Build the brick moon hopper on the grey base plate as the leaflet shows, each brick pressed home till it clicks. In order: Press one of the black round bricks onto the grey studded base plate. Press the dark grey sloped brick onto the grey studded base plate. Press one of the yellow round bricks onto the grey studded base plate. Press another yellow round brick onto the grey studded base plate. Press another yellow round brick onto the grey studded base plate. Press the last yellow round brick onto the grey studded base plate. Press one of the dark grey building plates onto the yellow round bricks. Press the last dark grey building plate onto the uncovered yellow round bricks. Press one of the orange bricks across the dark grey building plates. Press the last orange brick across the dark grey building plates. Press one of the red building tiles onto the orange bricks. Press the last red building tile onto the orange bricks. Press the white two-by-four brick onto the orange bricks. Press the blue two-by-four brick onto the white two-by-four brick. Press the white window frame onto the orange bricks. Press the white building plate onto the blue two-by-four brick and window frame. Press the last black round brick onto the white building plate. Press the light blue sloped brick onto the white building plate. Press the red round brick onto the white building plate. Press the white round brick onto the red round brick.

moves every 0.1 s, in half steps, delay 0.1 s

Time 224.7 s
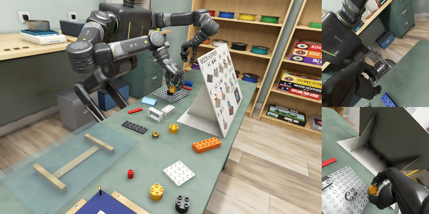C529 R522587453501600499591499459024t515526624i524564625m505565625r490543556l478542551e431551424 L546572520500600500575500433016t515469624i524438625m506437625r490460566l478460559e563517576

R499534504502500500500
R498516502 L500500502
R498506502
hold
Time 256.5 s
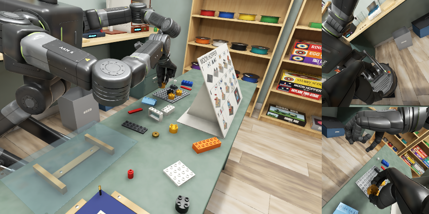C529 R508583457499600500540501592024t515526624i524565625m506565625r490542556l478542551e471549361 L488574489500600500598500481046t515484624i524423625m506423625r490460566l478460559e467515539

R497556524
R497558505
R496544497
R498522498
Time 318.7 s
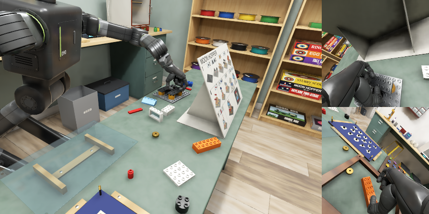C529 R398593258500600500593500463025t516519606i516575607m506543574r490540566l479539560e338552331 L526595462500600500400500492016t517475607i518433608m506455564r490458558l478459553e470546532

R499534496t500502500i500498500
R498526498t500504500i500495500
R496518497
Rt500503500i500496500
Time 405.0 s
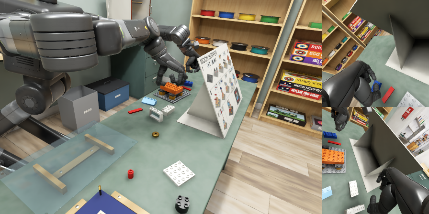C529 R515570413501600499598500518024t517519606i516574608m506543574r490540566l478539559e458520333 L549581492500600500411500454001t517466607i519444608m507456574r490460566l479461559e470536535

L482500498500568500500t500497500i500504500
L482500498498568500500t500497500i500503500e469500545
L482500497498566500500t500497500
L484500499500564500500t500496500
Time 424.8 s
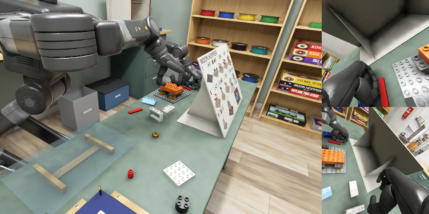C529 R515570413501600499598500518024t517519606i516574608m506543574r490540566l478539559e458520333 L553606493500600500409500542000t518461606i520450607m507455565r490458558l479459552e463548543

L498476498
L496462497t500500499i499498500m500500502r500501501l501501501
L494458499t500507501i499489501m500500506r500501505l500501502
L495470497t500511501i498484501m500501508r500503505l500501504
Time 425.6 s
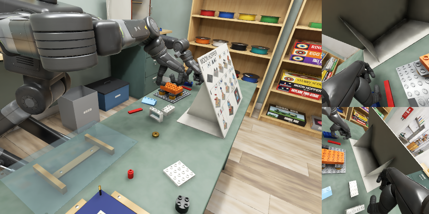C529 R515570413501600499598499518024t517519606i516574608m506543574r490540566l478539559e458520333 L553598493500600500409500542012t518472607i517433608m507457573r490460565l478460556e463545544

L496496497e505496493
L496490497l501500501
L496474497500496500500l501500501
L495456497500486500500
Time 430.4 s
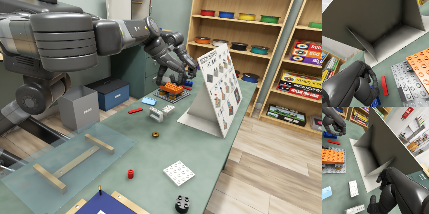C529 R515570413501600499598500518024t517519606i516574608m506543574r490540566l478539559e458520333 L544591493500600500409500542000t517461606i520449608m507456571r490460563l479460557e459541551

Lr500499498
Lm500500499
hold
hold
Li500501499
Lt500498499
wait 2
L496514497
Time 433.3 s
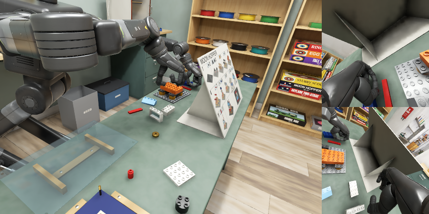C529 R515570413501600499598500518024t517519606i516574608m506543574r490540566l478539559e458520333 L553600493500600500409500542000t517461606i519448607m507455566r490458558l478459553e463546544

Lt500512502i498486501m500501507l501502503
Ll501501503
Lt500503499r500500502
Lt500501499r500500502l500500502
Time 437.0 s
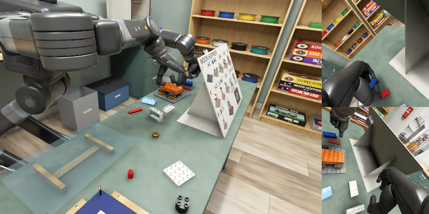C529 R515570413501600499598500518024t517519606i516574608m506543574r490540566l478539559e457520333 L552588493500600500434500425007t518469606i518437608m507457574r490460566l479461559e474538526

L486470497500550500500t500498500i500505500
L484486499500562500500t500497500i500505500
L484494499500566500500t500496500i500505500e470500557
L484500501500568500500i501505500e469500555
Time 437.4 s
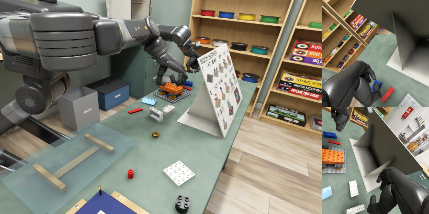C529 R515570413501600499598499518024t517519606i516574608m506543574r490540566l478539559e457520333 L550581493500600500414500449002t518467607i518443608m507457574r490460566l479461559e470536535

L482500498498568500500t500497500i501504500
L482500498498566500500t500497500
L482500498500566500500t500497500
L484500499500566500500t500496499i500501499
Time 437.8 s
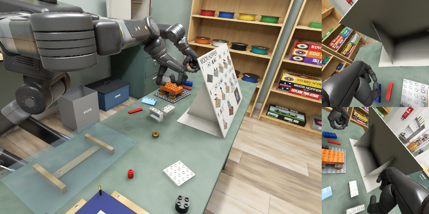C529 R515570413501600499598499518024t517519606i516574608m506543574r490540566l478539559e458520333 L547581493500600500400500494000t518463607i519448608m507457574r490460566l479461559e464536545

L484504499500562500500t500495499
L488514500498548500500t500500499
L490528500498532500500t500499498i500503498m500500499r500500499l500499499e493510507
L492548498500516500500m500500497r500500498l500499498e498518500
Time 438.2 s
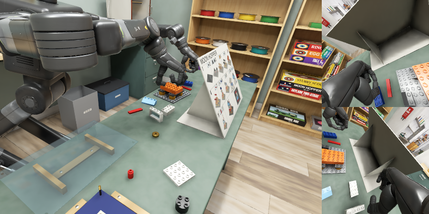C529 R515570413501600499598499518024t517519606i516574608m506543574r490540566l478539559e458520333 L545582493500600500406500535000t517460606i519448608m507457574r490460566l479461559e459537550

L494556499t500498499r500500497l500500498
L496552497502502500500m500500497r500500497l500500498
L496532497m500500497r500499498l500499498
L496514497r500499498
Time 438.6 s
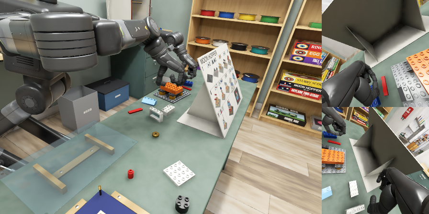C529 R515570413501600499598500518024t517519606i516574608m506543574r490540566l478539559e458520333 L544591493500600500409500542000t517461606i519449607m507457571r490460563l479461557e459541551

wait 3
Ll501500499
hold
hold
L496514497
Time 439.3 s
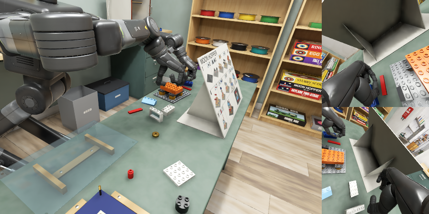C529 R515570413501600499598500518024t517519606i516574608m506543574r490540566l478539559e458520333 L544593493500600500409500542000t517461606i519449607m507457568r491459561l479460555e459541551

L496528497
L496540497
L498540498
L496536497
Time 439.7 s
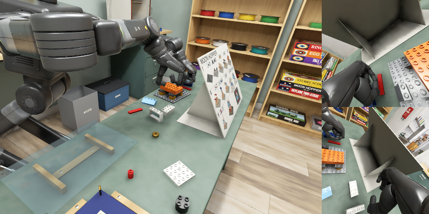C529 R515570413501600499598500518024t517519606i516574608m506543574r490540566l478539559e458520333 L544599493500600500409500542000t517461606i519449607m507457568r491459561l479460555e458543550

L496528497
L496522497
L498518498
L505512497
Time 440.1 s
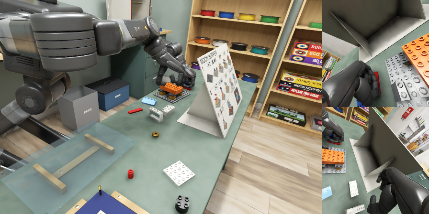C529 R515570413501600499598499518024t517519606i516574608m506543574r490540566l478539559e458520333 L544604493500600500409500542000t517461606i519450607m507457568r491459561l479460555e458546550

L511510498t500497499i500502500
L527510497t501496499m500499498r499499498l500500499
L539510498
L535510497m500500497r499499498l500499498
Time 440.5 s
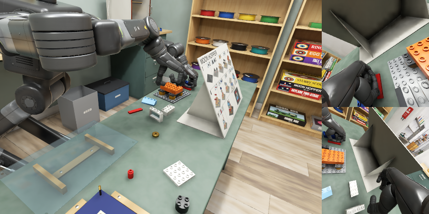C529 R515570413501600499598499518024t517519606i516574608m506543574r490540566l478539559e458520333 L549604493500600500409500542000t517461606i520451606m507456567r490459560l479460554e460547547

L521510498i500502499m500500498r500499498
L509502498
L500496498
L498488498
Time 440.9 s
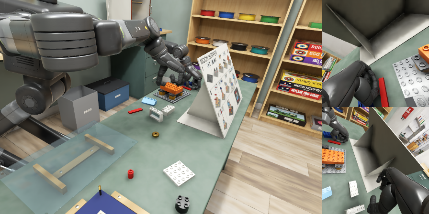C529 R515570413501600499598500518024t517519606i516574608m506543574r490540566l478539559e458520333 L553606493500600500409500542000t518461606i519450607m507456565r490458558l479459553e463548543

L496476497e505488497
L496462497t500501500i500498500m499500502r500501502l501501501e504482499
L496458499t500507501i499489501r500502503l501502503
L496470497t500511501i498484501m500501507r500502507l501502506
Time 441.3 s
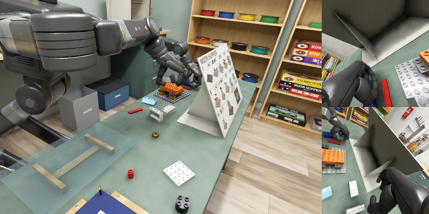C529 R515570413501600499598500518024t517519606i516574608m506543574r490540566l478539559e458520333 L553600493500600500409500542000t517461606i519448607m506456566r490458559l479459553e463545544

Lt500511501m500500505l500501505
Li499493500m500500506r500500504
L496500497t500503500r500500502l500500502
hold
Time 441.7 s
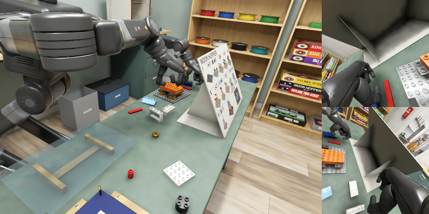C529 R515570413501600499598500518024t517519606i516574608m506543574r490540566l478539559e458520333 L553598493500600500409500542013t517473607i517433608m506456573r490460565l479461559e464543544

hold
hold
hold
L495500497
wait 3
L496492497
L496482497500498500500
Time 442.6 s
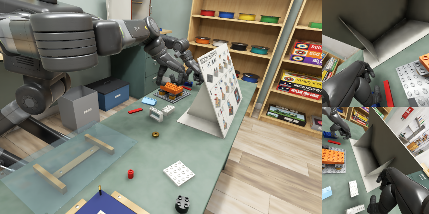C529 R515570413501600499598500518024t517519606i516574608m506543574r490540566l478539559e458520333 L553598493500600500409500542013t518473607i517433608m506456574r490460566l479461560e463543544

L496464497500490500500
L496452499500480500500
L496454497500464500500
L496468497500450500500
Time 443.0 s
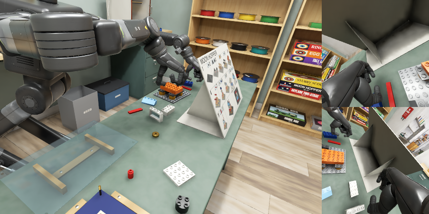C529 R515570413501600499598500518024t517519606i516574608m506543574r490540566l478539559e458520333 L553591493500600500407500536013t518473607i517433608m506456574r490460566l479461560e464541545

L495486497500440500500
L495494497500434500500e517492475
L495500497502432500500
L495500497502432500500
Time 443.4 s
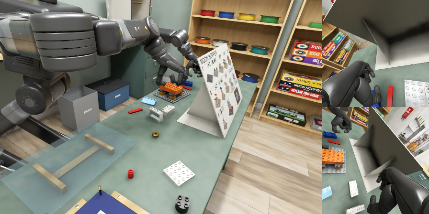C529 R515570413501600499598500518024t517519606i516574608m506543574r490540566l478539559e458520333 L553587493500600499400500498013t518473607i517433608m506456574r490460566l479461560e465538542

L495500497500432500500
L496500497500432500500
L496500497500434500500
L495500497502440500500e526500442
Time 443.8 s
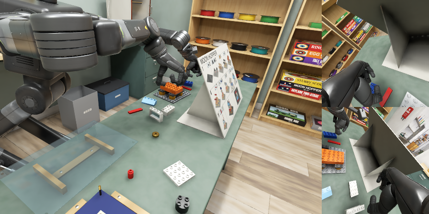C529 R515570413501600499598500518024t517519606i516574608m506543574r490540566l478539559e458520333 L552587493500600500412500452013t518473607i517433608m506456574r490460566l479461560e470538534

L495502497502452500500
L496504497502466500500
L496514499500482500500
L496520499
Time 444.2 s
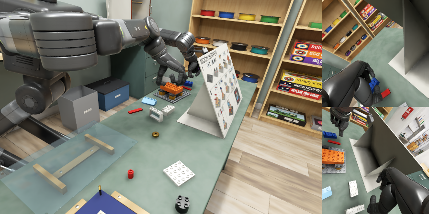C529 R515570413501600499598499518024t517519606i516574608m506543574r490540566l478539559e457520333 L552587493500600500434500425013t518473607i517433608m506456574r490460566l479461560e474538525

L496520499500498500500
L498514498
hold
L496502497
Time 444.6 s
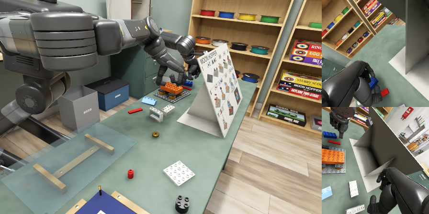C529 R515570413501600499598500518024t517519606i516574608m506543574r490540566l478539559e458520333 L552591493500600500437500423013t518473607i517433608m506456574r490460566l479461560e474540524

hold
hold
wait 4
L496494499t500495500i500505500
L496484499500502500500
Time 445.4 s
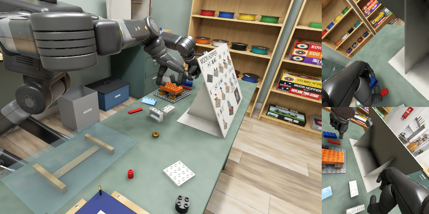C529 R515570413501600499598500518024t517519606i516574608m506543574r490540566l478539559e458520333 L552591493500600500436500423013t518473607i517433608m506456574r490460566l479461560e474540524

L494464499500510500500i501505500
L492452498500520500500i501505500
L490454498500536500500t500499500i501505500e489478537
L486470497500552500500t500498500i500505500e480484551
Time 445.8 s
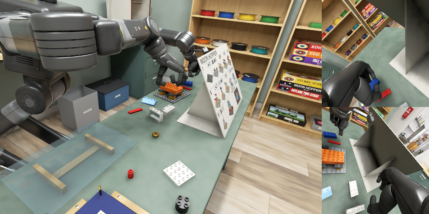C529 R515570413501600499598500518024t517519606i516574608m506543574r490540566l478539559e458520333 L552585493500600500431500427006t518468607i518439608m506456574r490460566l479461560e474537527

L484486499500562500500t500497500i500505500
L484494499500566500500t500497500i500505500
L484500501500568500500t500497499i501505499
L484500499498568500500t500497499i501504499
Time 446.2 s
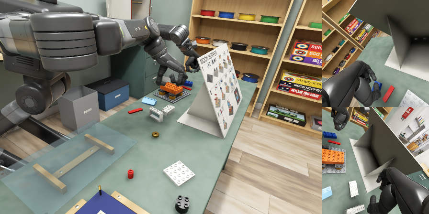C529 R515570413501600499598499518024t517519606i516574608m506543574r490540566l478539559e458520333 L549581493500600500408500460000t518465607i519445608m506456574r490460566l479461560e469535538

L484500499498568500500t500497500
L484500499498566500500t500497500e473502535
L482502500500566500500t500496500
L484502501500562500500t500495500
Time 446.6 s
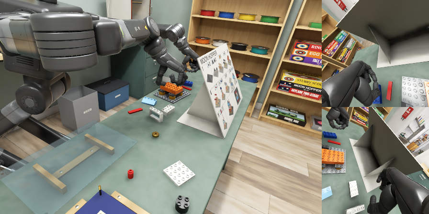C529 R515570413501600499598500518024t517519606i516574608m506543574r490540566l478539559e458520333 L547581493500600500400500506000t518462607i520448608m506456574r490460566l479461560e462536547

L486514499500548500500t500500499
L490528498500534498500t500498498i500503498m500500499r500500499l500500499
L493548496500518500500m500500497r500500497l500500498
L496558499t501497498i501504498l500500497
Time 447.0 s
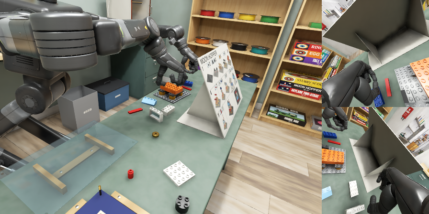C529 R515570413501600499598500518024t517519606i516574608m506543574r490540566l478539559e457520333 L544583493500600500408500540000t517461606i519448608m506456574r490460566l479461560e459537551

L496550497t500498499i500503499m500500497r500500497
L496532497m500500497r500499498l501499498
Li500502499r500499498
Ll500499498
